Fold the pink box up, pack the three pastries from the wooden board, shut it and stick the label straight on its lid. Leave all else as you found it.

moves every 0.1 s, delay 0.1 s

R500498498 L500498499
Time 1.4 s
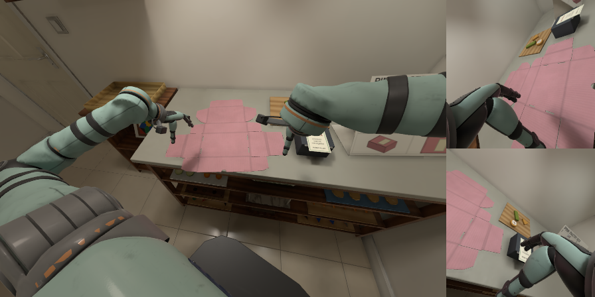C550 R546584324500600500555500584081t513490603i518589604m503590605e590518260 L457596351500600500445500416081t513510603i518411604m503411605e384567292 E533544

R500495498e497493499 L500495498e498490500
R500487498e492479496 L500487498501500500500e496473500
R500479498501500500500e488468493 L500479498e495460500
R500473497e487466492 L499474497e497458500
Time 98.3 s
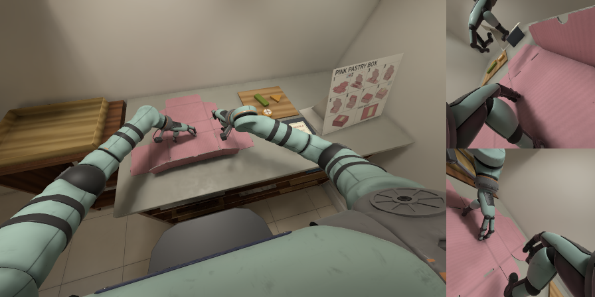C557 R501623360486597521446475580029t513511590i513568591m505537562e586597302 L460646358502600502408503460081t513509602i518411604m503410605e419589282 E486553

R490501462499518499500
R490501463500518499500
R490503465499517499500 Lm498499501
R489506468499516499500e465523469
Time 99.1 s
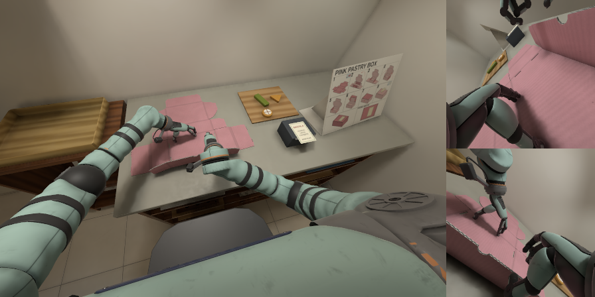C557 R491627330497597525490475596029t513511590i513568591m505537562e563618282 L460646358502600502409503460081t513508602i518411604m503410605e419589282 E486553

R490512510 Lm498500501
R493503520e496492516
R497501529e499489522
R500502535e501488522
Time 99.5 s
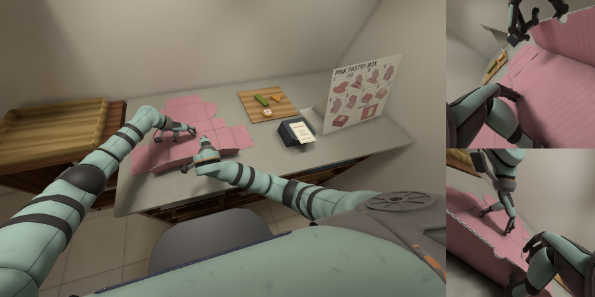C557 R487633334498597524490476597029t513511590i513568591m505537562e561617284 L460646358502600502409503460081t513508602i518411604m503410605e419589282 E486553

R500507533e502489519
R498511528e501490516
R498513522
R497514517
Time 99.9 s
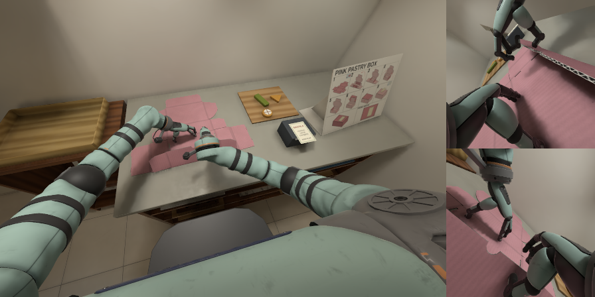C557 R486635346498597524490476597030t513510591i513568591m505537562e560612293 L460646358502600502409503460081t513508602i518411604m503410605e419589282 E486553

R497513512
R499513510t500501500 Lm498501501
hold
R500512508t502502500
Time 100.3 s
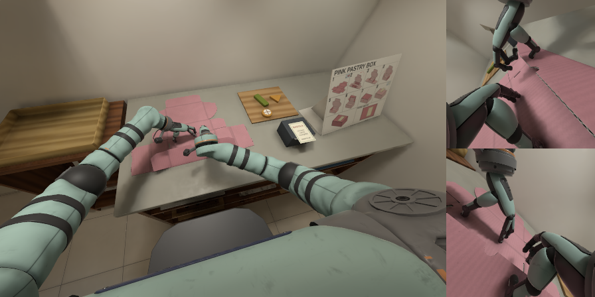C557 R485639352497597523490476597031t511509591i513568591m505537562e559610297 L460646359502600503409503459081t511508602i518411604m501409605e419589284 E486553

hold
Lm502502502
R501512508t503503500
Rt504503500
Lm503503502
Lm503503501
Rt504504499 Lm504503501
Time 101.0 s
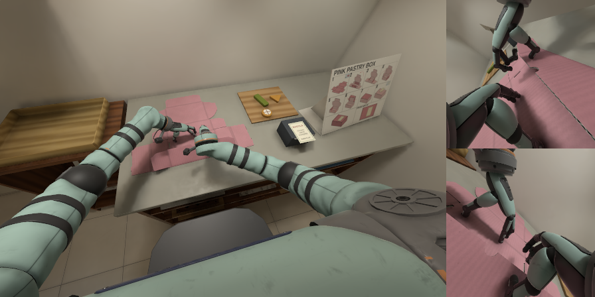C557 R485639352497597522489477597031t511509591i513568591m505537562e559610297 L460646359502600503409503459081t511508602i518411604m501409605e419589284 E486553

hold
Rt505504499 Lm504503502
Lm504504502
Lm505504502
hold
hold
Lt506499501
Rt505504499 Lm505505502
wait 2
Rt505504499
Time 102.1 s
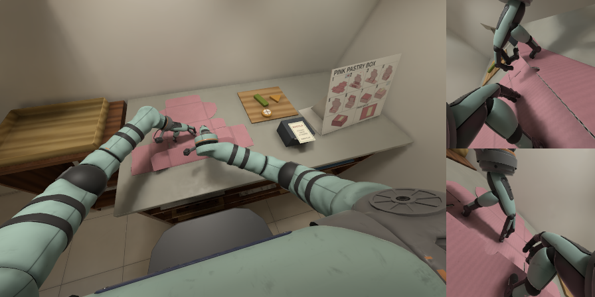C557 R485639352497597522489477597029t512511590i513568591m505537562e559610297 L460646359502600503409503458081t511508602i518411604m502410605e419589284 E486553

Lm506504501
hold
Rt506503500 Lt507498500
Rt506502500 Lt507498500
hold
Lm504505502
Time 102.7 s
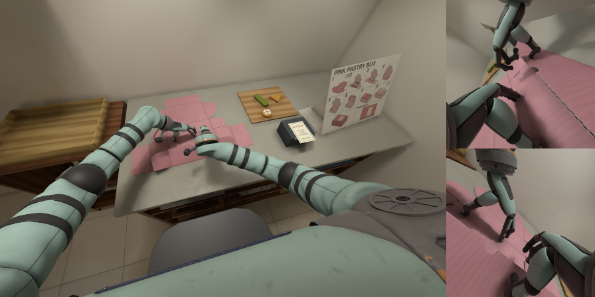C557 R485639352497597523489477597029t513511590i513568591m505537562e559610297 L460646359501600503409502458081t512508602i518411604m504409605e419589284 E486553

hold
Rt506502500 Lm504506502
hold
hold
Rt506502500
hold
hold
Rt506502500 Lm503507503
hold
Lt506498501
Rt506501500 Lm503507502
Lt506498500
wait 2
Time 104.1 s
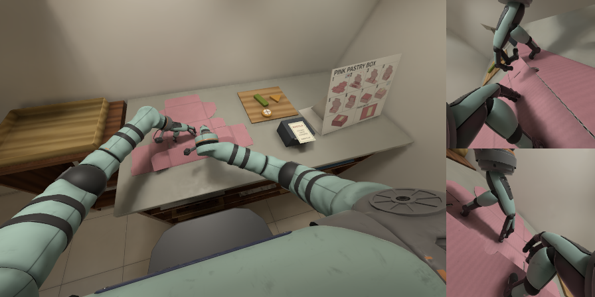C557 R485639352497597523489477597029t513511591i513568591m505537562e559610297 L460646359502600503409503458081t512509602i518411604m504410606e419590284 E486553

Lt505498501
hold
Rt505501499
hold
hold
Rt504501500 Lt505498500
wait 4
Rt504501500
Lm503507501
hold
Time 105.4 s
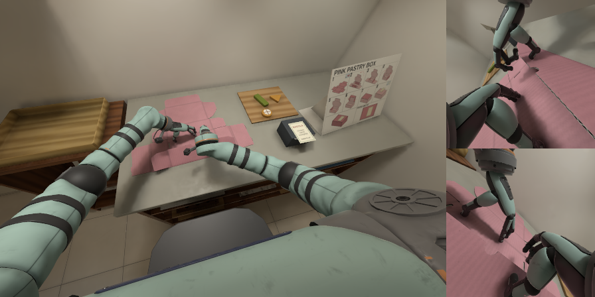C557 R485639352497597523489477597029t512511591i513568591m505537562e559610297 L460646359502600503409503458081t512508602i518411604m504410605e419590284 E486553

hold
Lm503508502
Rt503501500
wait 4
Lm502508503
Rt502501500
hold
hold
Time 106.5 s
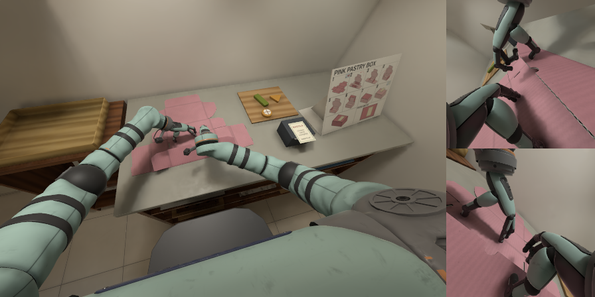C557 R485639352497597523489477597029t512511591i513568591m505537562e559610297 L460646359502600503409503459081t512508602i518411604m503410605e419589284 E486553

Lt505498501m503509502
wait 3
R499512510502499500500
R498513512t502500501
R498515512 Lt505498500
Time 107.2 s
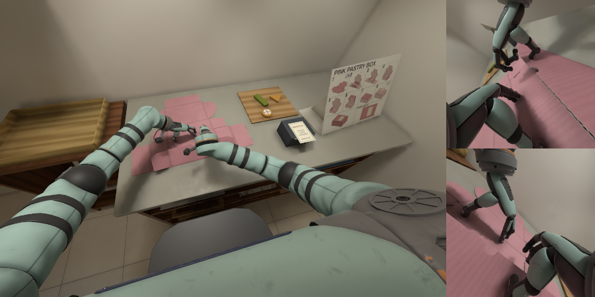C557 R484639353497597523489477597030t511510591i513568591m505537562e559610297 L460646359502600503409503459081t512508602i518411604m503410605e419589284 E486553

R498516510501500500500t503502500
Rt503503500
Rt503504500
Rt504504500
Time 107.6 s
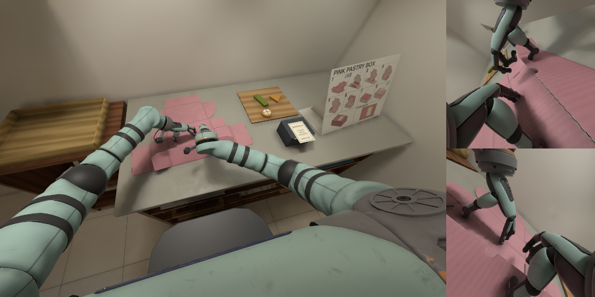C557 R484639354496597522488478597031t510508591i513568591m505537562e558609299 L460646360502600503409503458081t511508602i518411604m502410605e419590284 E486553

Rt504505500 Lm504509502
hold
Rt505506500 Lm505509502
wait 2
Rt505507500
hold
Rt506508500
hold
Rt506509500
hold
Lm505509502
Rt507510499
Lm506509501
Rt507510499
Rt507509499
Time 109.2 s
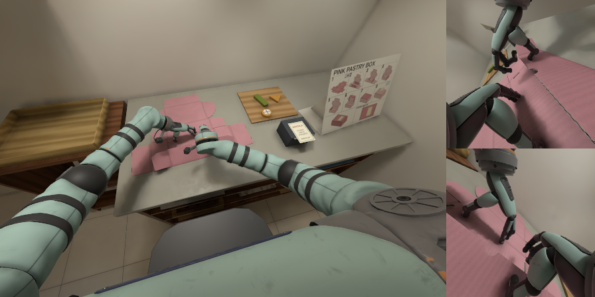C557 R484640354496598522487478597029t511511590i513568591m505537562e558609299 L460646360502600503409503458081t511508602i518411604m504411605e419590284 E486553

R499514509
Rt507508500 Lt506498501m503508502
hold
Rt507507500 Lm503507502
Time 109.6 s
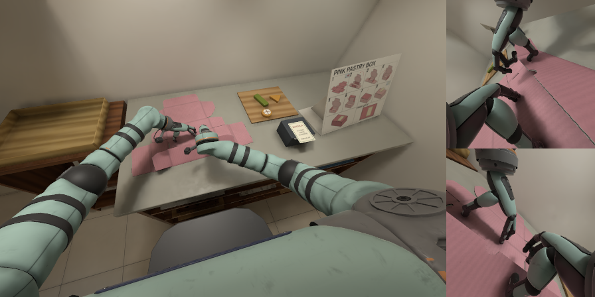C557 R484640354496597522487477597028t511512590i513568591m505537562e559609298 L460646359502600503409503458081t511509602i518411604m505412605e419589284 E486553

hold
Rt506507500 Lm502506503
hold
Rt506506501
Lm502506502
Lt506499500m502505502
Rt506506501 Lm501505502
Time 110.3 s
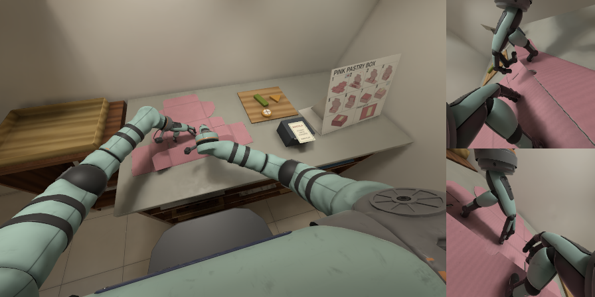C557 R484640354496597523487477597028t511511590i513568591m505537562e559609299 L460646359502600503409503459081t511508602i518411604m504412606e419590284 E486553

hold
Rt506505501
Lm501504502
hold
Lm501504501
hold
Lm501503501
hold
R501508503
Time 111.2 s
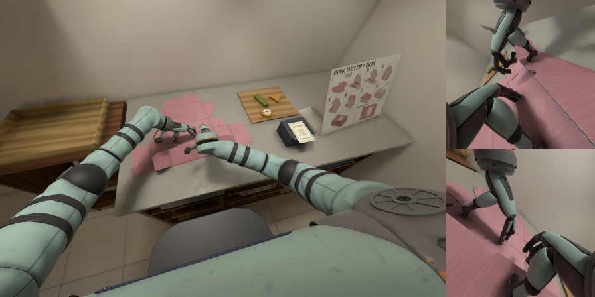C557 R484640354496597522487477597029t511511591i513568591m505537562e559609299 L460646359502600503409503459081t511508602i518411604m504411605e419590284 E486553

R505499496
R509488485t505504501e511507490
R514479473t503501501e513509485 Lm499502502
R519474468t500499501e514511480 Lm499501502
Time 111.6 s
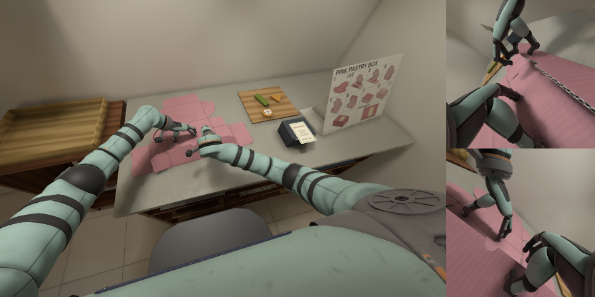C557 R487637349496597523488477596025t516515591i513568591m505537562e562611294 L460646358502600502409503459081t515509602i518411604m507412605e419589282 E486553

R524473470t499498500e515511479 Lm498501502
R523479485500497499500t497497499 Lm498501502
R518487506500491499500t497497499 Lt502498500m497501502
R512495522500486499500t497497499
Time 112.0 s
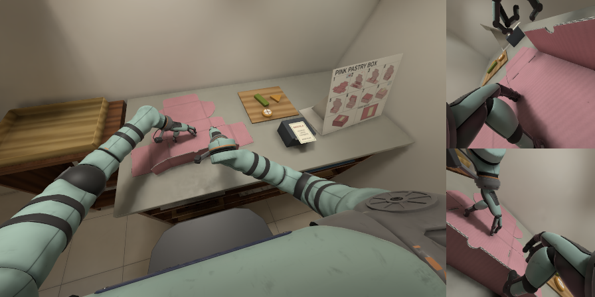C557 R497625339495597524484475596027t515513591i513568591m505537562e570614288 L460646358502600502409503459081t514508602i518411604m506411605e419589282 E486553

R509500533500483499500 Lm497500502
R507502538499482500500 Lt503498501m496500502
R506502539499481501500
R506502539500481501500e522465524 Lm496500502
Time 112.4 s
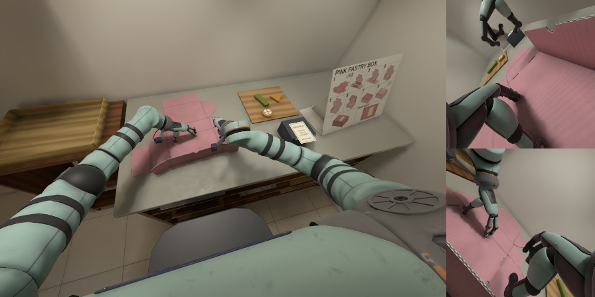C557 R501625353490597522460476588029t513511591i513568591m505537562e583603298 L460646358502600503409503460081t513509602i518411604m505412605e419589282 E486553

R506503539500481500500 Lm495499502
R506503539499481500500
R506503539499481501500
R505503539499481501500 Lm495498501
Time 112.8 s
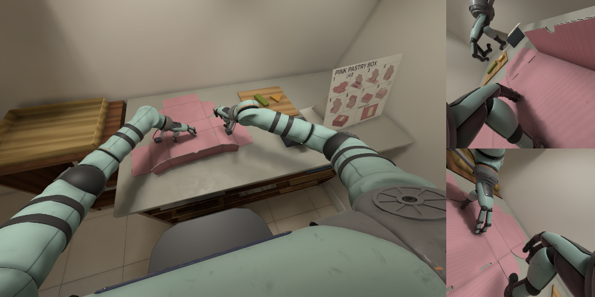C557 R503627369485597518436477573029t513511591i513568591m505537562e589588308 L460646358503600503408503460081t513508602i518411604m505412606e419589282 E486553

R506504539500481501500
R506508535500484501500 Lm494498501
R505514528500488500500
R503523518501492500500 Lm494497500
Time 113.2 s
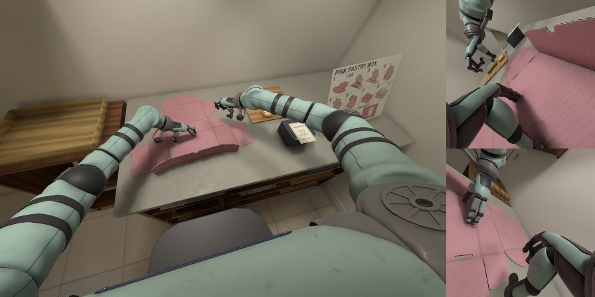C557 R506630384480597513420476555029t513511591i513568591m505537562e585576317 L460646358503600503408503460081t513508602i518411604m504412606e419589282 E486553

R502531510
R501533504500499500500 Lm494497500
R500531502
R500522501
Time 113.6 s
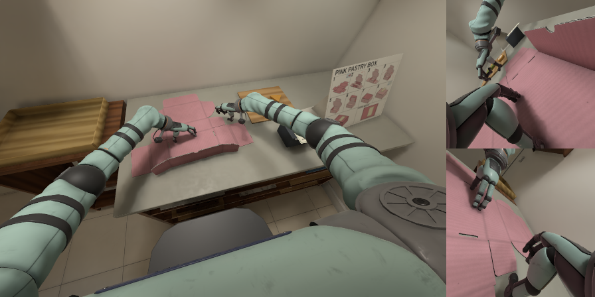C557 R506642388479597512417475550029t513511591i513568591m505537562e576583316 L460646358502600502408503460081t513508602i518411604m503411605e419589282 E486553

R500510501
hold
hold
hold
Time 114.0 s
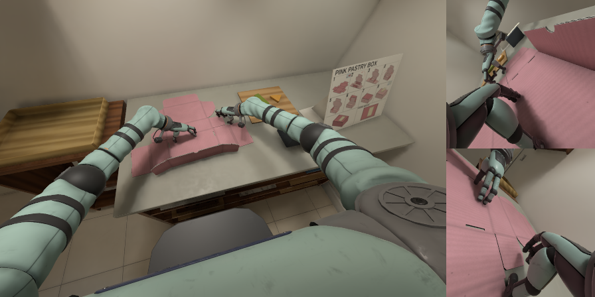C557 R507646388479597513417475550029t513511591i513568591m505537562e573587315 L460646358502600502408503460081t513508602i518411604m503410605e419589282 E486553

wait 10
Lm496498501
hold
hold
hold
hold
Lm496497502
hold
hold
hold
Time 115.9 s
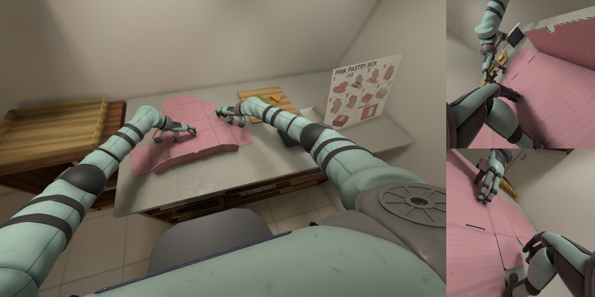C557 R507646388479597513417475550029t513511591i513568591m505537562e573587315 L460646358502600502408503460081t513508602i518411604m503410606e419589282 E486553

Lm496498500
hold
hold
hold
hold
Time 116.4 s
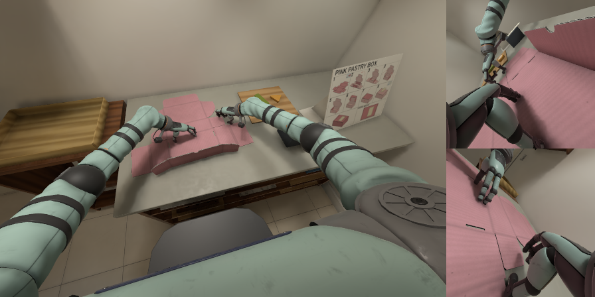C557 R507646388479597513417475550029t513511591i513568591m505537562e573587315 L460646358502600502408503460081t513508602i518411604m503410605e419589282 E486553

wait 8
Lm497498500
hold
hold
hold
hold
hold
Lm496498501
hold
hold
Lm496498502
hold
hold
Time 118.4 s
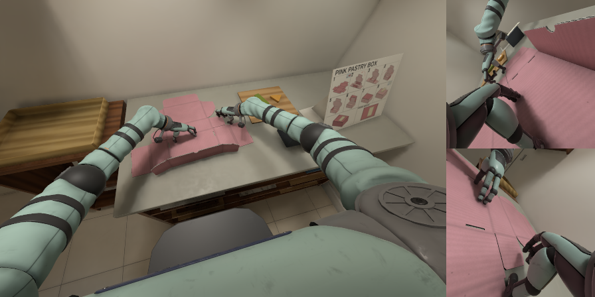C557 R507646388479597513417475550029t513511591i513568591m505537562e573587315 L460646358502600502408502460081t514508602i518411604m504410605e419589282 E486553

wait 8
Lm496498500
hold
hold
hold
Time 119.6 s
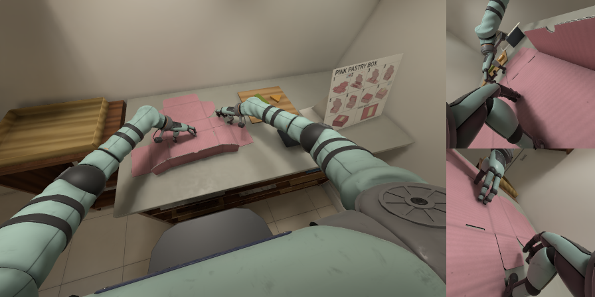C557 R507646388479597513417475550029t513511591i513568591m505537562e573587315 L460646358502600502408503460081t514508602i518411604m503410605e419589282 E486553

hold
hold
Lm496498501
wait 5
Lm496498502
hold
hold
hold
hold
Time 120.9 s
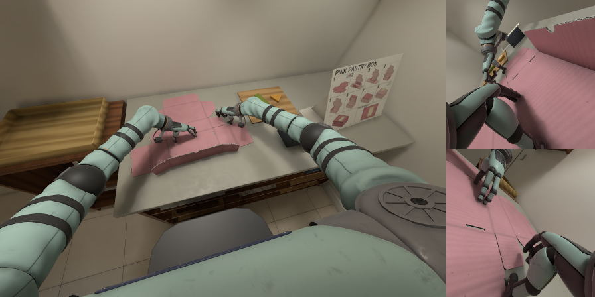C557 R507646388479597513417475550029t513511591i513568591m505537562e573587315 L460646358502600502408503460081t514508602i518411604m503410606e419589282 E486553

hold
hold
Lm496498500
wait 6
Lm496499501
hold
hold
hold
R497504505500498500500
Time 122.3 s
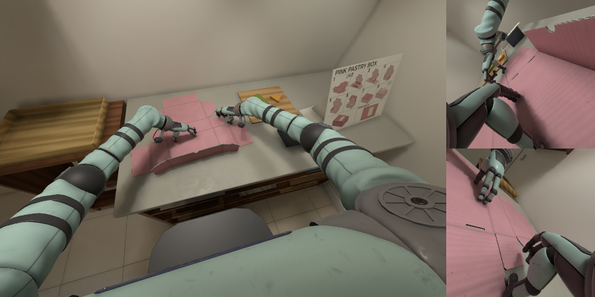C557 R507646388479597513417475550029t513511591i513568591m505537562e573587315 L460646358502600502408503460081t514508602i518411604m503410605e419589282 E486553

R495508508500497499500
R492506505
R490501500500499500500
R489501497
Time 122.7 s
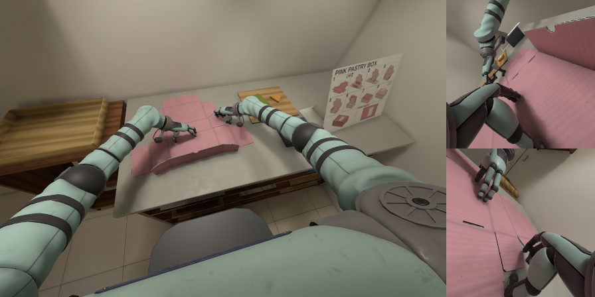C557 R504648389479597512415476547029t512511591i513568591m505537562e568588316 L460646358502600502408503460081t514508602i518411604m503410605e419589282 E486553

R488501497t501500500
R490501498
Rt505502500
R493499499t507503500
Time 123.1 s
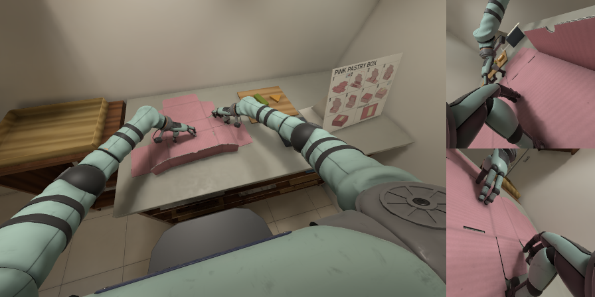C557 R501648389479597512415476547031t508509591i513568591m505537562e566588316 L460646358502600502408503460081t513509602i518411604m503411605e418589282 E486553

R493495499t508503499
R492490499 Lm497497501
R491486499t509504498
R489484498t510505498
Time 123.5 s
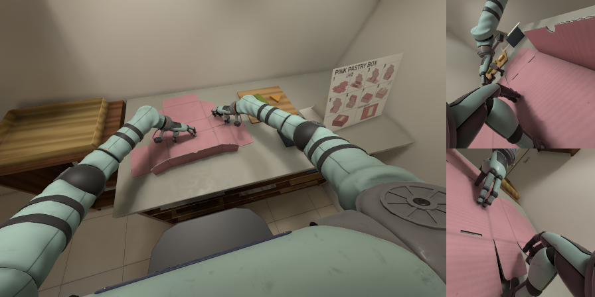C557 R501645388480597512415476547032t508508592i513568591m505537562e568586316 L460646358502600502408503460081t514509602i518411604m503411605e418589282 E486553

R487483497t511505498
R484484496e503488506 Lm497496502
R482487495t511505498e501489506
R485494496t511504498
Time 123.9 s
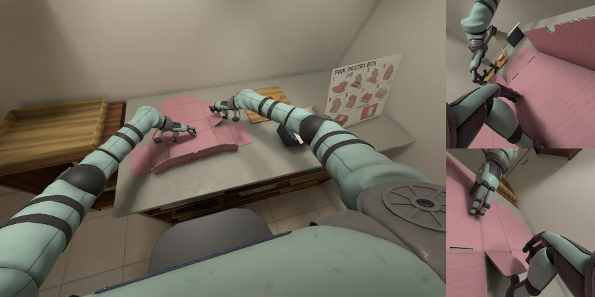C557 R498637388480597512415476547029t510511591i513568591m505537562e570582319 L459646358502600503409503460081t513509602i518411604m503411605e418590282 E486553

Rt510503498
Rt509500499 Lm498496500
Rt507497500
Rt505495501 Lm499496500
